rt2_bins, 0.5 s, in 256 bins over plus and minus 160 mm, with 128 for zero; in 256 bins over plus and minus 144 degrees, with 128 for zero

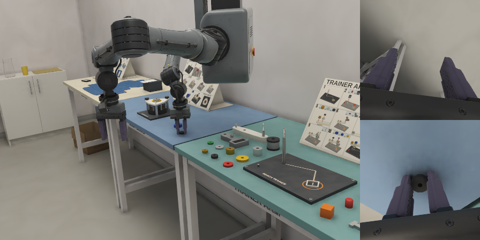R 265 -164 15, 0 0 -100, -99 -14 0, 25. L 379 340 172, 0 0 -100, 100 -1 0, 67. Base. Camera -188 1470 601, 26 -92 -30, -97 -25 -7

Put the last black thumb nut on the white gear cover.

0 159 98 173 128 128 148 255 128 128 128 128 128 128 73 128 128 128
